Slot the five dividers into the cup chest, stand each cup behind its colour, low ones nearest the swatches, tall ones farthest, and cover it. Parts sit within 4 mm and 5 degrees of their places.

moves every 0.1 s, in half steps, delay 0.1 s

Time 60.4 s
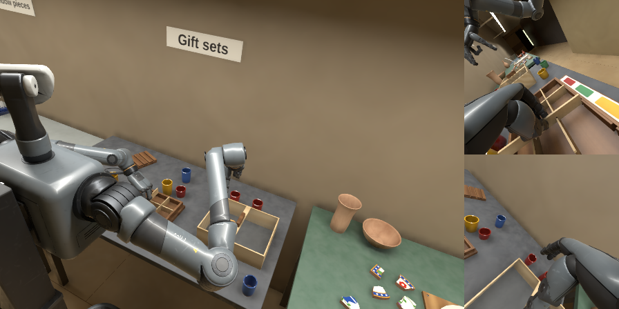C532 R509659457500600500519500598096t517487622i529606623m506607625r487541567e501646350 L417710467511598486413516546000t516461622i524446625m506448624r486457556e306652474

L500494500496500503500
L500500500i498520490m500515491
L500504500
L500506500
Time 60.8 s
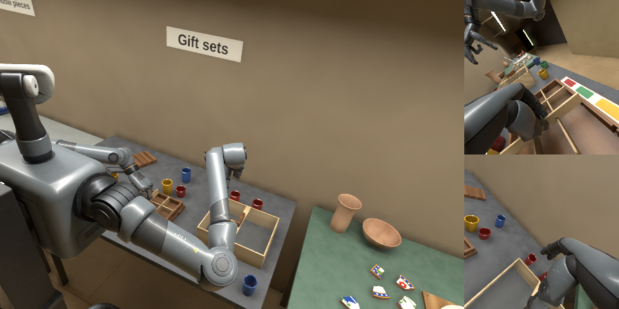C532 R509659457500600500519500598096t517487622i529606623m506607625r487541567e501646350 L417710467510598485413516546000t516461622i524446625m506447624r486457556e306652474

L500506500
hold
hold
hold
L500508500500502500500
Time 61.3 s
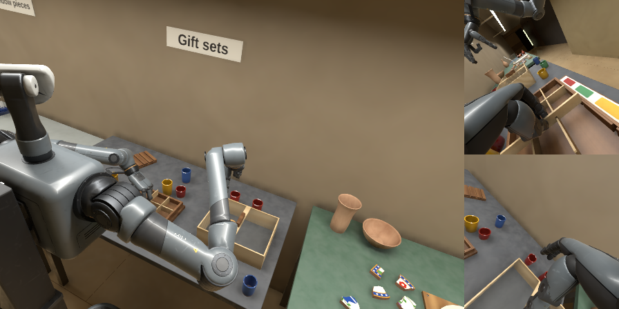C532 R509659457500600500519500598096t517487622i529606623m506607625r487541567e501646350 L417711467510598485413516546000t516461622i524446625m506447624r486457556e306653474

L500516500
L501520503500502500500
L501518503
hold
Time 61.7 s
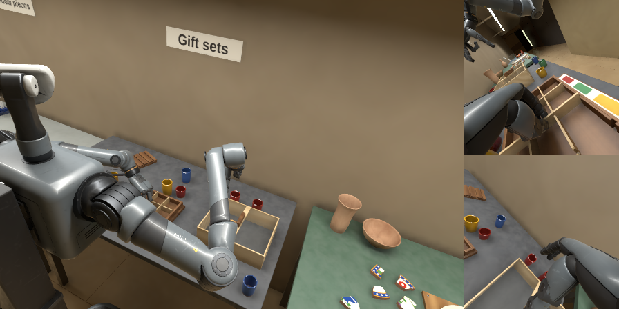C532 R509659457500600500519500598096t517487622i529606623m506607625r487541567e501646350 L418714467510598484413516547000t517461622i524446625m506448624r486457556e307654474

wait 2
L501502503t502484494i499510496m500508496
Lt499500500i500501500m500501500
L501502503t500501500i500499500m500499500
Lt500501500i500498500m500498500
